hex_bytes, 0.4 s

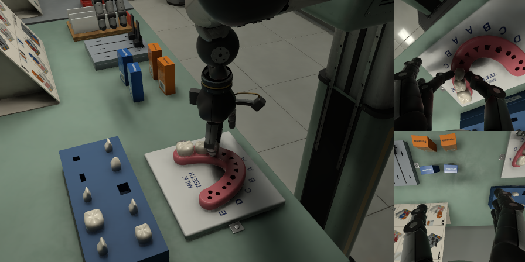R -212 328 876, 0 100 0, 43 0 -90, 126, tips 0 -75 145, 23 74 147, 0 74 147, -23 74 147. L 41 540 653, 1 100 3, -25 3 -97, 20, tips 0 20 145, 23 -78 145, 0 -17 147, -23 -78 145. Base. Camera 599, 0 61 79, 100 0 0

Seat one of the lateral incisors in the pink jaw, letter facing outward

8008008008008008000008008008008008008008008008008008008007BB8075E97FE803873C5A8008068018006F375E8007F18008006FB75C800800800
